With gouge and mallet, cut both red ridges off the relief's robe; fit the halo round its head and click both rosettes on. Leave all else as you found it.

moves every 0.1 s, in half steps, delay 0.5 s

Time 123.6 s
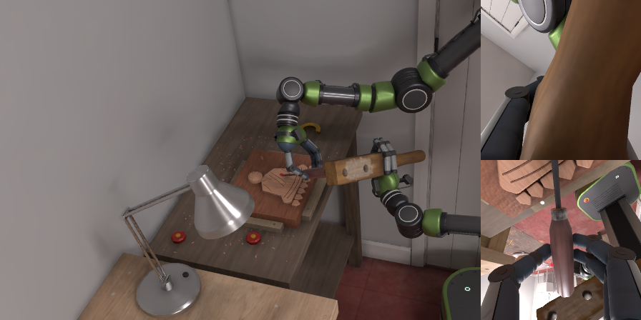C539 R508784580536583457575501566022t500482644i512521646m488520646e587750616 L558768583494429570444560557000t500501642i512498644m488492642e649780504

L545460456493452541500
R502498504 L561446448497438559500
L545460463497456539500
L508490496499496504500
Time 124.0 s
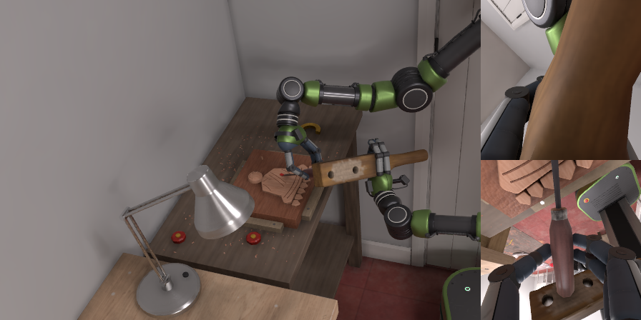C539 R508784580536583457575502566022t500482644i512521646m488520646e587750616 L552773589497428569473567569000t500501642i512499644m488491642e637780509

L466524535500546466500
R499500502 L437554573502584435500
L450544560498568447500
R500500503 L494500508496508495500
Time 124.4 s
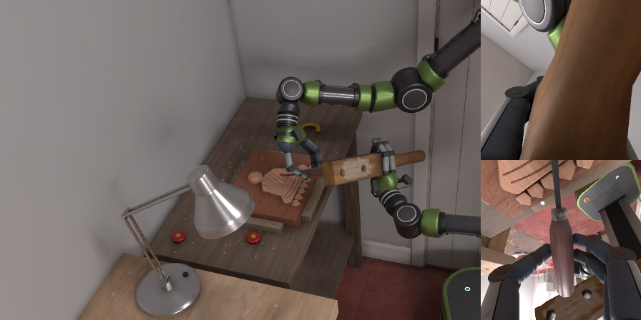C539 R508784580536583457575501566022t500482644i512521646m488521646e587750616 L558768583494429570445561557000t500501642i512498644m488492642e648780505

L539464462494456537500
R502500504 L560450449497440557500
L552456458497450547500
L516484487496488512500
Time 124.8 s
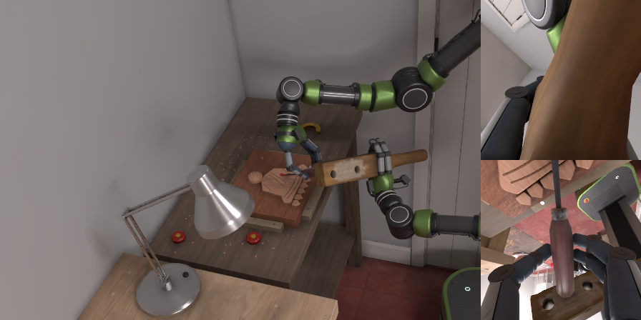C539 R508784580536583457575501566022t500482644i512521646m488520646e587750616 L553772588497428569469566568000t500501642i512498644m488492642e643780507

L474518526498536474500
R500500503 L441548566500578441500
L445550569500576441500
L483510520496522485500
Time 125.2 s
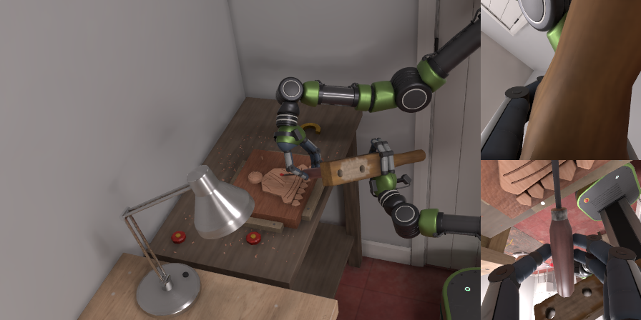C539 R508784580536583457575501566022t500482644i512521646m488521646e587750616 L558768583494429570443560556000t500501642i512498644m488492642e651779504

L530468467494462530500
L559454451496442554500
R501498506 L557450454498444552500
L524478480498480520500
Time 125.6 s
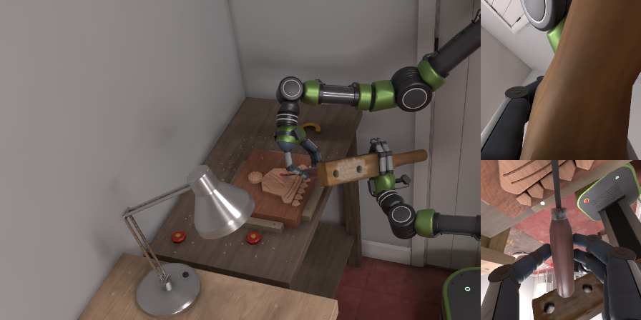C539 R508784580536583457575501566022t500482644i512521646m488520646e587750616 L553773589498428569472567569000t500501642i512499644m488492642e638780509

R500500503 L481510516498526482500
R500500500 L444544559499570446500
L439554572499582436500
R500500503 L475520532497534473500
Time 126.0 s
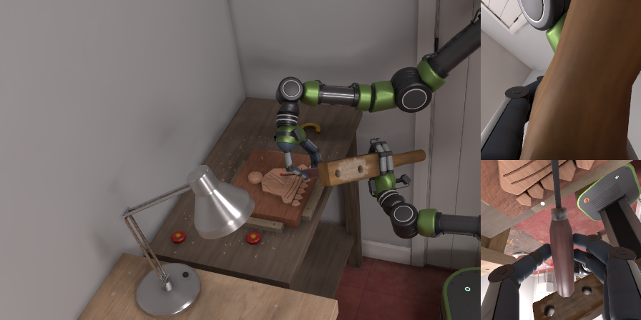C539 R508784580537583457575501566022t500482644i512521646m488521646e587750616 L557769584494429570449562559000t500501642i512498644m488492642e646780506

R502498504 L522474476494472523500
L556456451496444551500
L560446449497440557500
R502498504 L532472476498472528500
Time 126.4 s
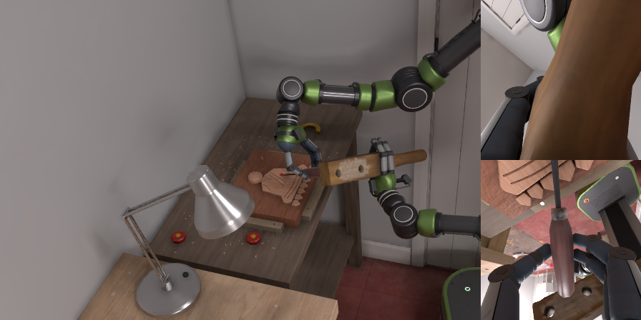C539 R508784580536583457575501567022t500482644i512521646m488521646e587750616 L553772588497428569469567568000t500501642i512498644m488492642e639780508

L490504510498516489500
L452538552500564451500
R499500502 L437556576501588432500
L467528543498546464500
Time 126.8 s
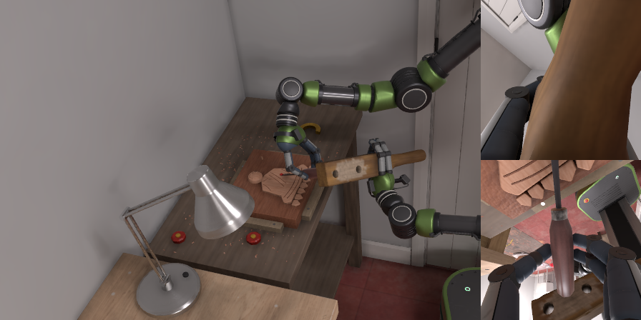C539 R508784580536583457575501566022t500482644i512521646m488521646e587750616 L557768584494429570446561558000t500501642i512498644m488492642e650780504

L512482486494484515500
L551458455494446547500
L561446448497438559500
R502498504 L539466469497464532500
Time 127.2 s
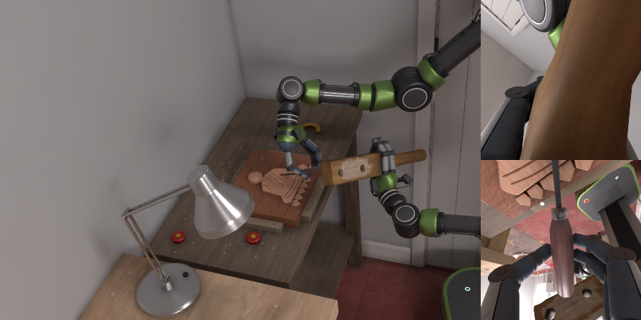C539 R508784580536583457575501566022t500482644i512521646m488521646e587750616 L554772588497428569467566567000t500501642i512498644m488492642e640780508

L500496500498506496500
R500500503 L457530543500554458500
L434558576501588432500
L459538552499558456500
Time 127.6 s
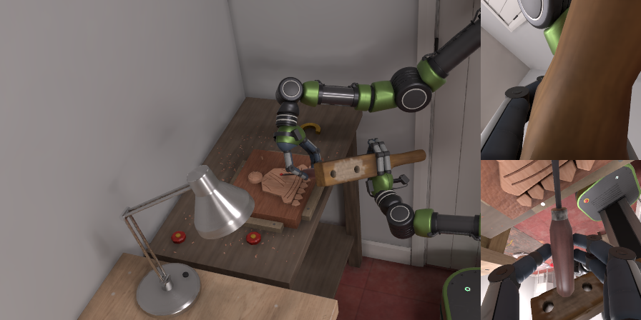C539 R508784580537583457575501566022t500482644i512521646m488521646e587750616 L557769584494429570448562559000t500501642i512498644m488492642e648780505

L505490496497496505500
L534468465494464530500
R502496504 L529464469497472532500
hold
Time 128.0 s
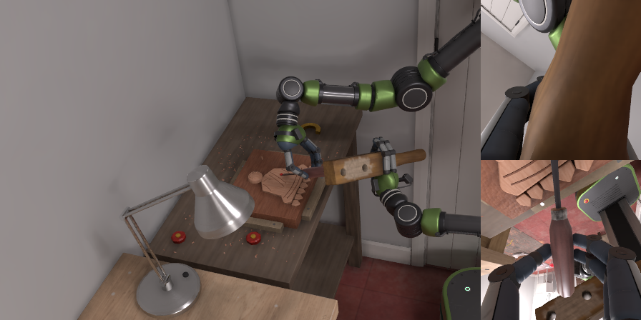C539 R508784580536583457575501567022t500482644i512521646m488521646e587750616 L554771587496428569464566566000t500501642i512498644m488492642e641780507

R499498504 L509488491499494509500
R500500503
hold
R502500501 L503496502
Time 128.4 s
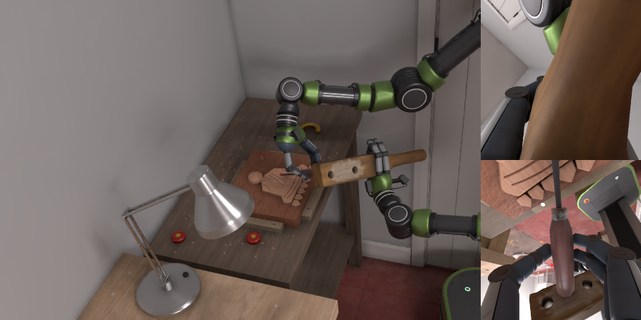C539 R508784580536583457575501566022t500482644i512521646m488521646e587750616 L555770586495429570457565562000t500501642i512498644m488492642e645780506

hold
hold
hold
hold
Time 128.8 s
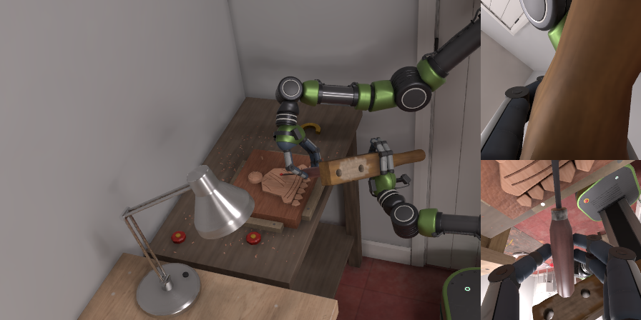C539 R508784580536583457575501567022t500482644i512521646m488521646e587749616 L555769584495429570453564561000t500501642i512498644m488492642e646780506

R502498504 L519488491495480518500
L529484483493466527500
L515494493492484514500
R503498502 L486512517496520485500
L453538553498564450500
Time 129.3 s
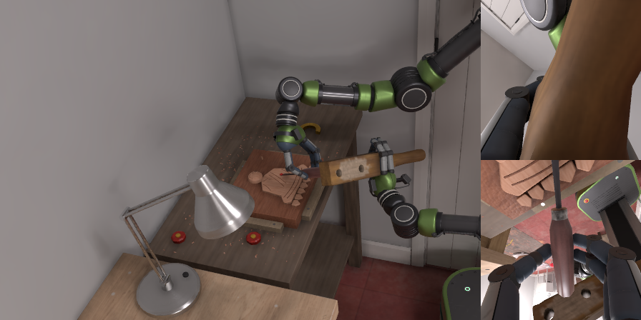C539 R508784580536583457575501566022t500482644i512521646m488521646e587750616 L556769584495428570453563562000t500501642i512498644m488492642e646780506

R499500502 L443552570500584434500
L473522535496540471500
L515480482493478520500
L549462458494446550500
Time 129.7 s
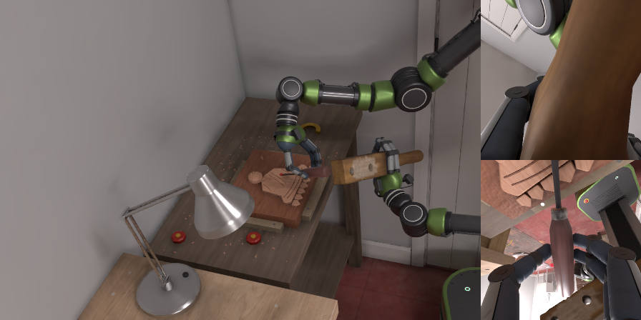C539 R508784580536583458575501566022t500482644i512521646m488521646e587750616 L558768583493429570442560555000t500501642i512498644m488492642e651779503

L551452455498440555500
R501498506 L528474478499472526500
R500498503 L491502509498516489500
L457536548500564451500
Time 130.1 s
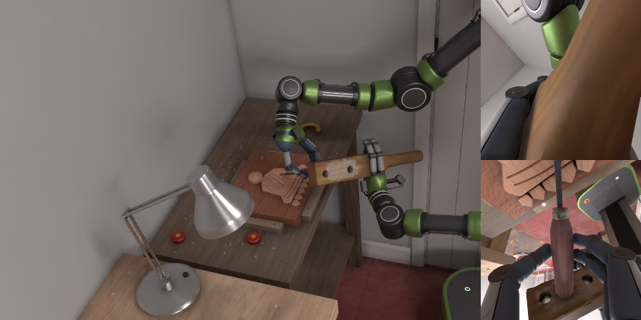C539 R508785580536583458575501566022t500482644i512521646m488521646e587749616 L553773588495430572468569565000t500501642i512499644m488492642e640780508

R500500500 L443552567500586434500
R500500503 L473522535497540469500
L515478482493478520500
L549460458496446548500
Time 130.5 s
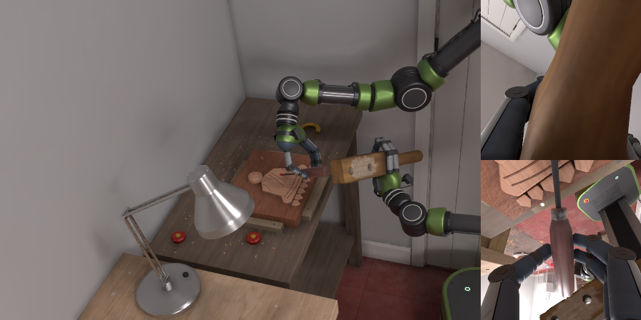C539 R508784581536583457575501566022t500482644i512521646m488521646e586749616 L558769584493429570445561556000t500501642i512498644m488492642e650780504

R501496506 L553452456497442557500
L528474478498472528500
L491504509498516489500
R502500501 L457536548501564450500
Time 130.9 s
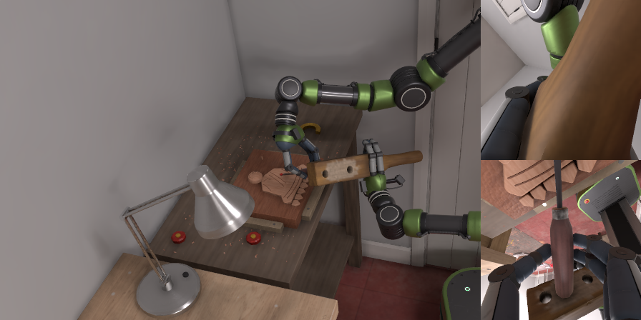C539 R507785580536583458575501566022t500482644i512521646m488521646e586749616 L552773588494430572468569565000t500501642i512499644m488492642e640780508

L445552569500586434500
R500500503 L473522535497540469500
L515478482493476520500
R505504503 L549460458494446547500
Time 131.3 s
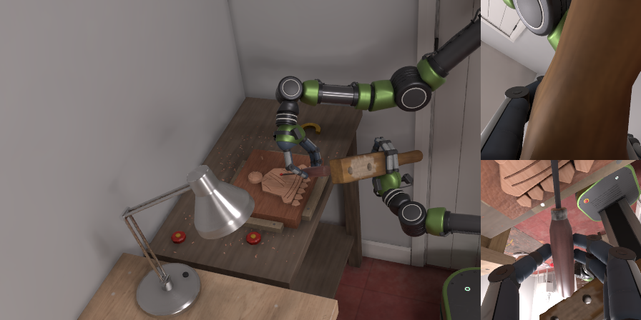C539 R508784581536583457575502566022t500482644i512521646m488521646e586749616 L558768584494429571442560555000t500501642i512498644m488492642e651780504

L554450455497442557500
R501498506 L529474476498474528500
R500500503 L491504509500516490500
R499500502 L456536549500564451500
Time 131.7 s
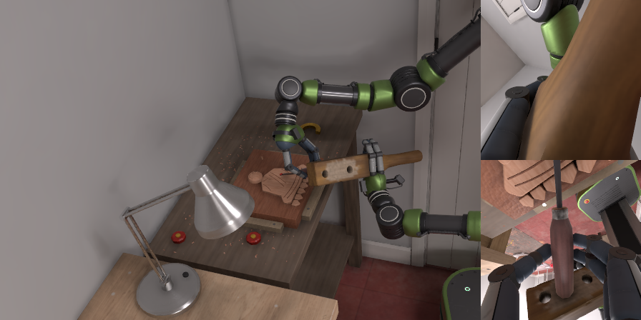C539 R507785580536583458575501566022t500482644i512521646m488521646e586749616 L552773588494430572468569565000t500501642i512499644m488492642e640780508

L443552570500584434500
L473522535497540469500
L513480485493480517500
L532472469494464533500
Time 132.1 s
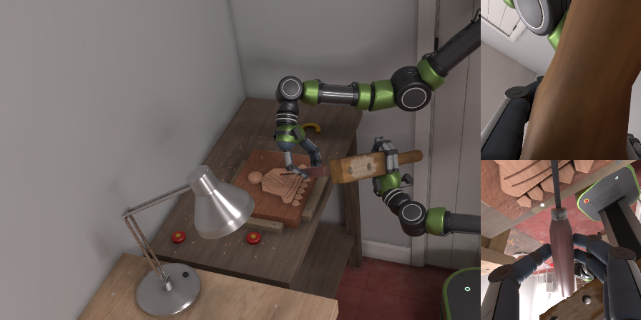C539 R508784581536583457575501566022t500482644i512521646m488521646e586749616 L557768584494429570445561556000t500501642i512498644m488492642e649780504

R501496506 L521472481499478526500
L493506517499524487500
L471532545501558457500
R500500503 L484514523499528480500
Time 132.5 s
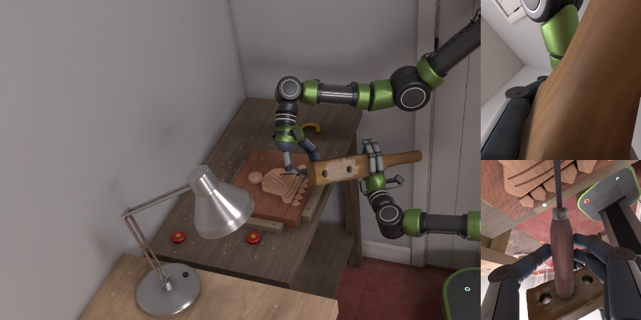C539 R507785580536583458575501566022t500482644i512521646m488521646e586749616 L552773588494430572468569565000t500501642i512499644m488492642e640780508

L515480482495476521500
L532470469496462534500
R502498504 L521472481498480523500
R501498506 L492508521500526483500
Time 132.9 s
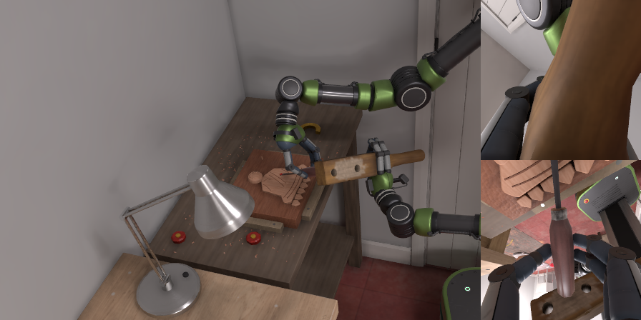C539 R508784581536583457575501566022t500482644i512521646m488521646e586749616 L553772589497429571468568566000t500501642i512498644m488492642e639780508

R500500503 L468534549502560455500
L483516525499528480500
L514480480495476521500
R503502502 L532472469496462534500
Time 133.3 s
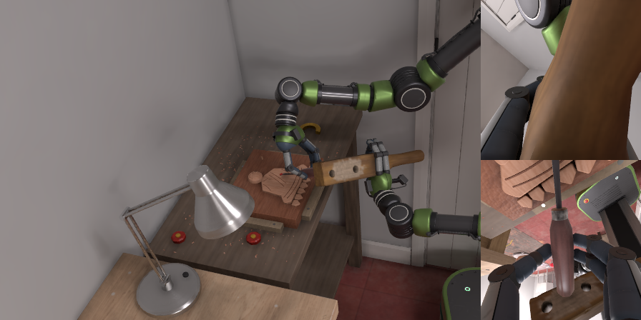C539 R507784581536583457575501566022t500482644i512521646m488521646e586749616 L554770586494430571455565561000t500501642i512498644m488492642e645780506

L520474482498480523500
L492508521499526484500
L468534549499560456500
L483514525499530480500
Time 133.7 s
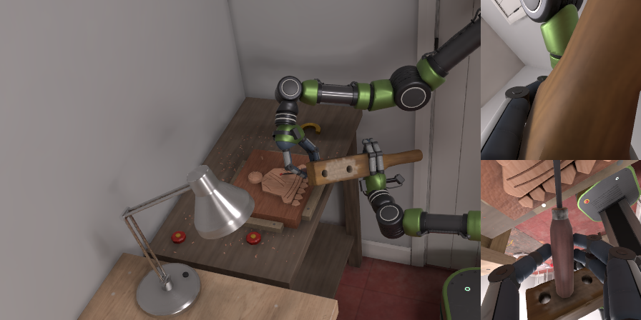C539 R507784580536583458575501566022t500482644i512521646m488521646e586749616 L551773589495430571470569566000t500501642i512499644m488492642e637779509

L514480480495476521500
L532470469496462534500
L521474481498478523500
L492508521500526483500
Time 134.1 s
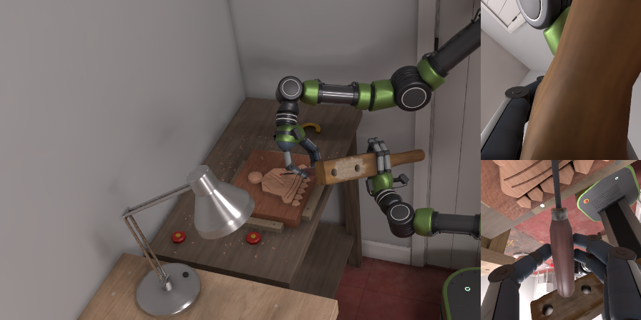C539 R508784581536583457575501566022t500482644i512521646m488521646e586749616 L554771588496430571462567564000t500501642i512498644m488492642e644780507

L468534549502560455500
L483516525499530480500
L514480480495478521500
R503502502 L532472469496462534500
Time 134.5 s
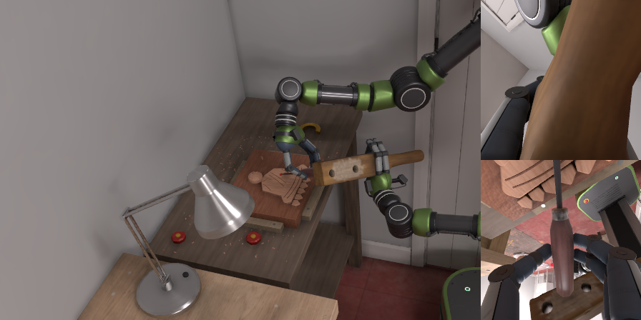C539 R507785581536583457575501566022t500482644i512521646m488521646e586749616 L554770586494430571455565560000t500501642i512498644m488492642e645780506

L524468476
hold
L506490495498496506500
hold
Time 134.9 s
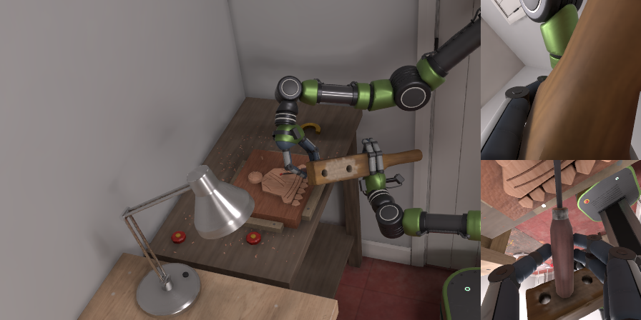C539 R507785580537583458575501566022t500482644i512521646m488521646e586749616 L552773588495430572467569565000t500501642i512498644m488492642e640780508

hold
R502498501 L504498501
L503504507500508497500
L484526533500540473500
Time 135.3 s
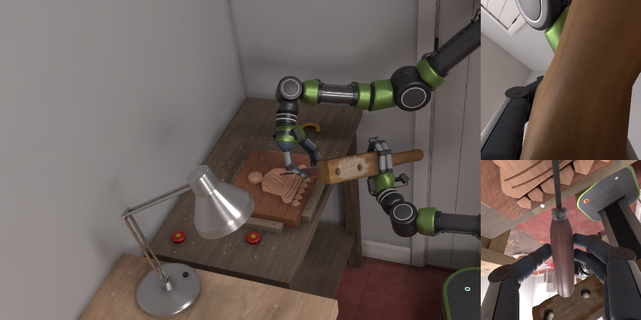C539 R507785581536583457575501566022t500482644i512521646m488521646e586749616 L555769586494429571452564560000t500501642i512498644m488492642e646780506

L467542555500564451500
L484516526498530479500
L515480482495476521500
L530470467496462534500
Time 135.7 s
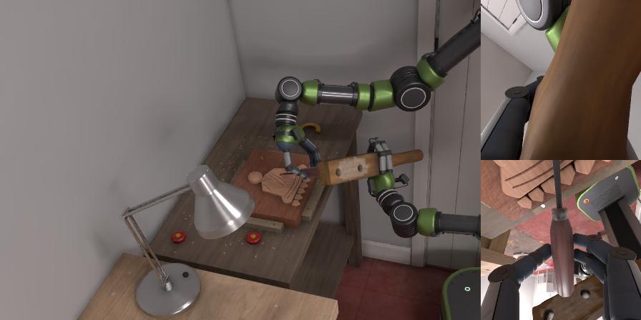C539 R507785581536583457575501566022t500482644i512521646m488521646e586749616 L555769585494429570452564560000t500501642i512498644m488492642e646780506

R502496504 L519474479500478524500
R501498506 L491508520499526484500
L468534549499560456500
R499500502 L483514525498528479500
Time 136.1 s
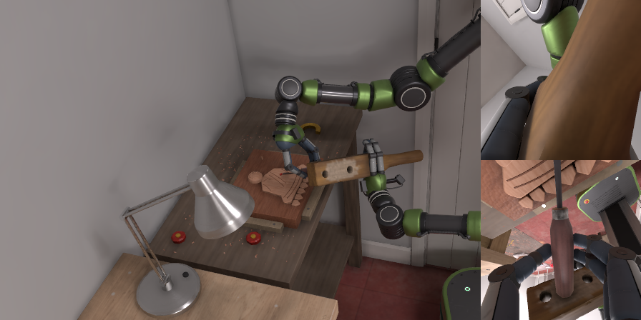C539 R507785581536583458575501566022t500482644i512521646m488521646e586749616 L552773589495430571471569566000t500501642i512499644m488492642e637779509

L513480482496476519500
L534468465496458537500
R507492497 L527472475497476525500
R503494502 L496508517499524484500
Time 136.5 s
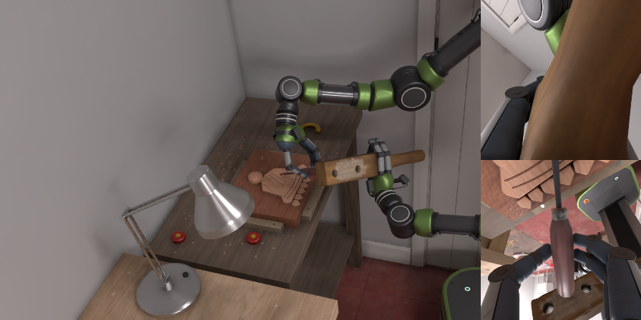C539 R507784581536583457575501566022t500482644i512521646m488521646e586749617 L553773589497429570468567567000t500501642i512498644m488492642e639780508

L466534549499560456500
L479516527498530479500
L511480484495476521500
L534466465495458535500
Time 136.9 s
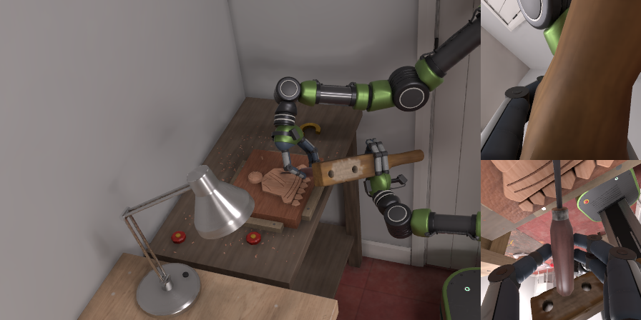C539 R507785581536583458575501566022t500482644i512521646m488521646e586749617 L554771587495429570456565562000t500501642i512498644m488492642e643780507

R508494496 L528470473497474525500
R504496501 L494506515499524484500
L467534547501558457500
L479518527499530480500
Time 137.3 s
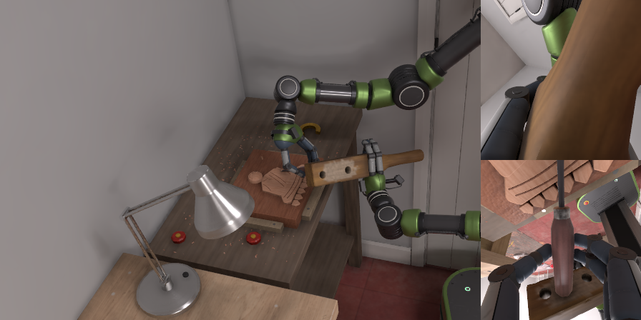C539 R505785583536583457575501566022t500482644i512522646m488521646e585748617 L551774590496429570472568568000t500500642i512498644m488492642e636779510

L511482484495476521500
R506496495 L532466464494458537500
R508494499 L528470473497474525500
R503494502 L495506514499524484500
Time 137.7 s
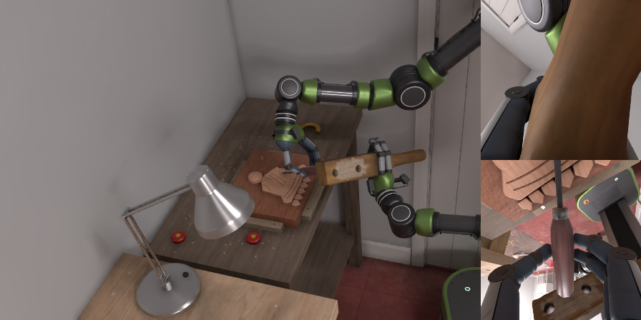C539 R507785582536583458575501566022t500482644i512522646m488521646e585748617 L553772589496429570468567567000t500500642i512498644m488493642e639780508

R498500503 L467534547499558456500
L479516527498528479500
L511482484495476521500
L534466463494456537500
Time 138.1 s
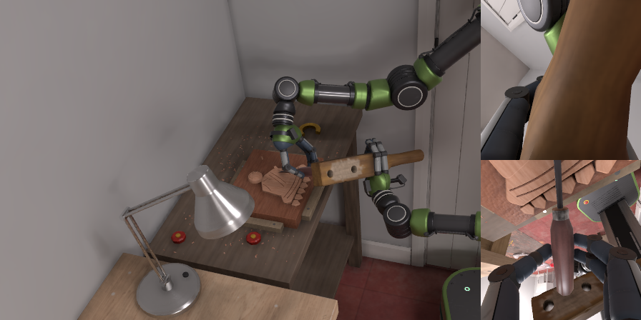C539 R506785582536583458575501566022t500482644i512522646m488521646e585748617 L554770586495429570455564562000t500500642i512498644m488493642e644780506

R510492497 L533466467
L518480481497484515500
hold
L499498502
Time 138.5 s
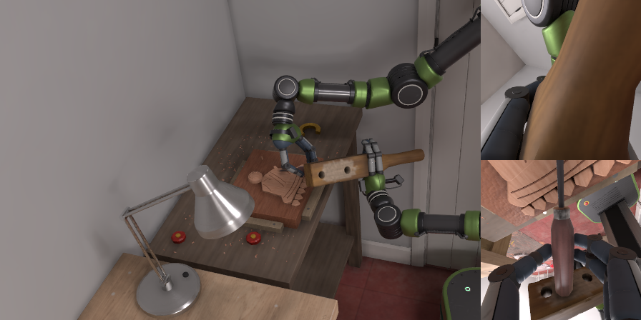C539 R504785584536583457575501566022t500483644i512522646m488521646e585747617 L551774590496429570473568568000t500500642i512498644m488492642e635779510

hold
L503496502
hold
hold
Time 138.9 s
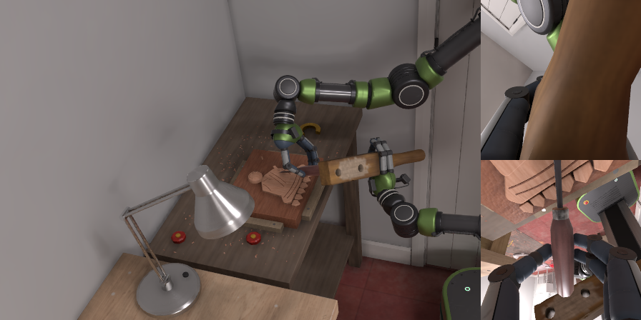C539 R506785583536583458575501566022t500483644i512522646m488521646e585748617 L555770585494429570452564560000t500500642i512498644m488493642e646780506

R503498500
L503496500498500503500
hold
hold
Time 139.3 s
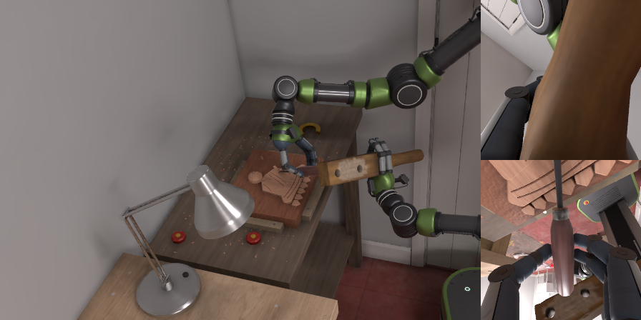C539 R505785583536583457575501566022t500483644i512522646m488521646e585747617 L555770586494429570452564560000t500500642i512498644m488493642e646780506

hold
hold
R503488502 L511490495495498504500
R501476506503500502500 L521482488495494507500i500517491
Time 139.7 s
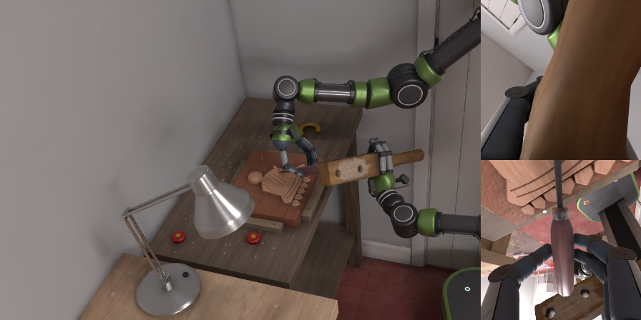C539 R505785583536583458575501566022t500483644i512522646m488521646e584747617 L555770585494429570452563561000t500500642i512498644m488493642e646780506

R497466518510500510500 L537470475496490509500
R495462535520500517500 L552458464495484514500
R492476560535502530500 L565448456496482517500
R487494581548502539500 L569444453496480517500
R485512595555504543500 L559452461495484514500
R485520595555504543500 L542462471498488510500
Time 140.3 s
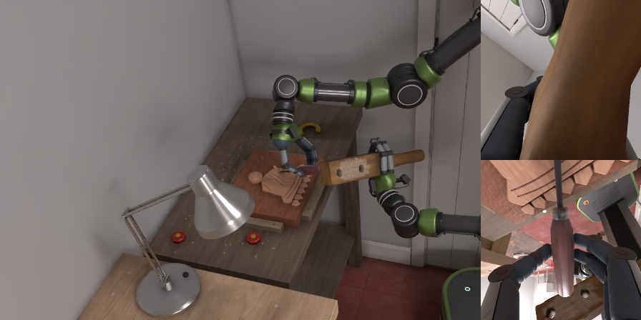C539 R505784584536583458575501566022t500483644i512522646m488521646e584747617 L556769584494429570450563559000t500500642i512498644m488493642e649780504

R488520580545504537500 L524476483
R493514559535504527500
R497508535522502518500
R502502518 L504496501496500502500
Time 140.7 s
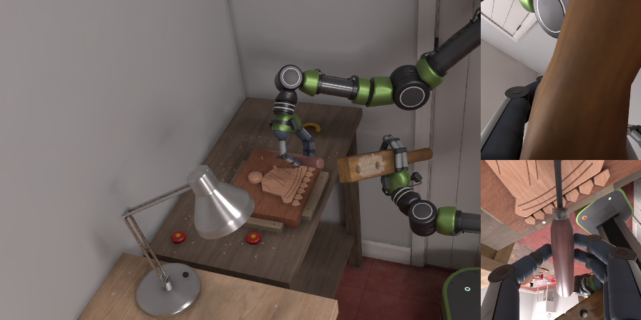C539 R503781593522594474575501566022t500483644i512522646m488521646e588751618 L566762578493429571440560553000t500500642i512498644m488493642e663778500

hold
hold
hold
hold
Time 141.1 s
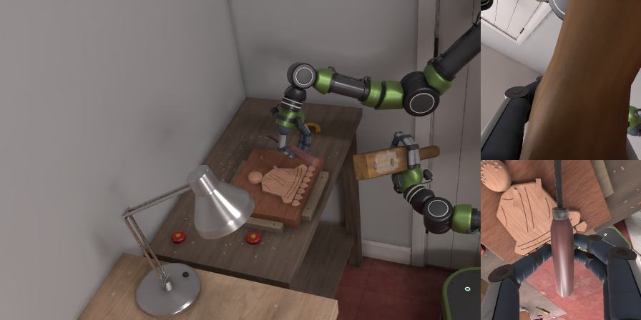C539 R500784605504600495576500564022t500483644i512522646m488521646e593756618 L569759575492429570436558551000t500500642i512498644m488493642e666777499

Ri500480493m500479492
L502496501
L500498503
hold
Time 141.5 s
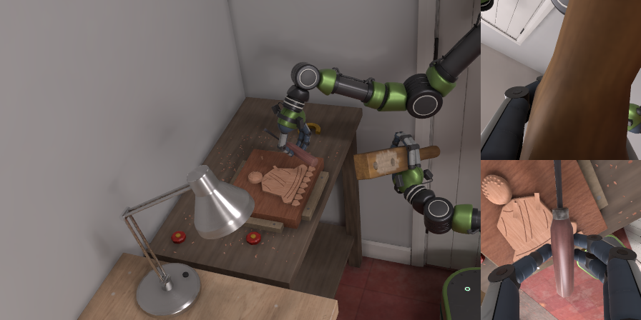C539 R500785607500600500577500564022t500483644i512522646m488521646e595758617 L570759575492429570436558551000t500500642i512498644m488493642e667777499

hold
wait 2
R510498507506498499500 L506506509496502499500
R522500518513494499500 L509516519494504498500
R544504535524488497500 L514538536489508495500
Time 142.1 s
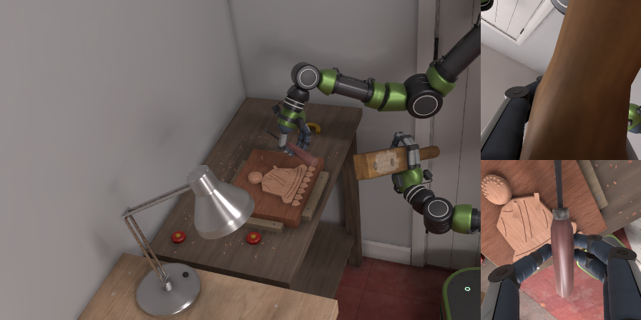C539 R500785607500600500577500564022t500483644i512522646m488521646e595758617 L569759575492429570436558551000t500500642i512498644m488493642e666777499

R565510553536484498500 L519558553486514492500
R584516571547478496500 L525578569484518489500
R598522586553476494500 L533592579480520486500
R605526594556476490500 L535598586479522485500
R608530597557478489500 L537602590476522486500
R608534597555480487500 L537604590476520486500
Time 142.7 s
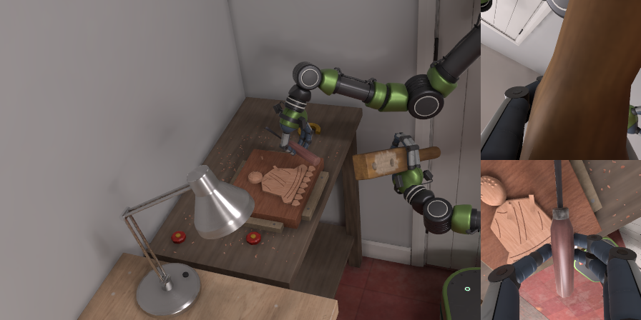C539 R502785610500600505575496566022t500483644i512522646m488521646e596759617 L570761577492430571438560551000t500500642i512498644m488493642e666777498

R608538597552480485500 L537604590476520486500
R609540596550482481500 L540604589474520484500
R610540594548482480500 L540602589473520486500
R611540593545484478500 L540602589473518486500
